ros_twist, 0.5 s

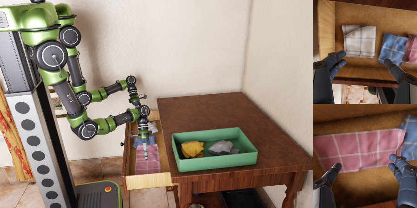R 443 -50 697, 6 9 -99, 13 99 10, 112, tips 0 -65 146, 12 64 147, -12 64 147. L 443 286 762, 21 -2 -98, -8 -100 0, 90, tips 0 54 146, 12 -53 147, -12 -52 147. Base. Camera 363 -1187 1542, 12 89 -43, 99 -16 -5

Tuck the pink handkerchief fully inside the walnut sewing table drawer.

right_twist: {linear: {x: -0.002, y: -0.007, z: -0.041}, angular: {x: -0.06, y: 0.07, z: 0.00}}
right_gripper: {position: 0.112}
right_thumb: {thumb_x: 0.000, thumb_y: 0.000, thumb_z: 0.000}
right_index: {index_x: 0.000, index_y: 0.000, index_z: 0.000}
right_middle: {middle_x: 0.000, middle_y: 0.000, middle_z: 0.000}
left_twist: {linear: {x: 0.000, y: 0.000, z: 0.000}, angular: {x: 0.00, y: 0.00, z: 0.00}}
left_gripper: {position: 0.090}
left_thumb: {thumb_x: 0.000, thumb_y: 0.000, thumb_z: 0.000}
left_index: {index_x: 0.000, index_y: 0.000, index_z: 0.000}
left_middle: {middle_x: 0.000, middle_y: 0.000, middle_z: 0.000}
cmd_vel: {linear: {x: 0.000, y: 0.000}, angular: {z: 0.000}}
